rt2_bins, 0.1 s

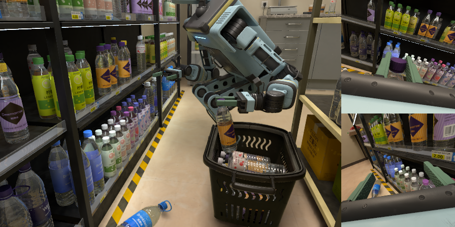R 475 0 540, 86 52 -4, 52 -86 1, 110. L 358 567 552, 96 -27 1, -27 -96 1, 31. Base. Camera 742 1393 843, -21 -91 -35, -97 23 -2

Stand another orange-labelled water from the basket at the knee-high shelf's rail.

0 128 128 128 128 128 128 0 138 118 140 126 121 126 252 128 128 128
